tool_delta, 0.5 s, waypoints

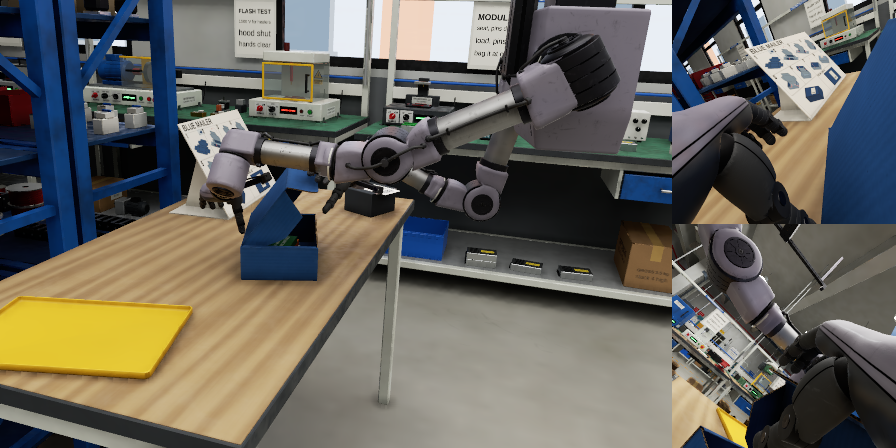R -12 325 1236, -43 48 -76, -10 -87 -49, 76, tips 15 2 125, 25 92 126, 5 93 126, -16 102 122, -38 96 106. L -227 391 1266, 9 89 45, 50 35 -79, 93, tips 15 7 124, 25 -101 125, 5 -101 125, -16 -101 122, -39 -97 106. Base. Camera 498, 1 30 95, 100 -4 0

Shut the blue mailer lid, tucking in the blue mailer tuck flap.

R473538447534518540482t500504500i499492499m500490500r500499500l501497501 L503509517504501501501t493501499i500500500m500500500r500500500l500499499
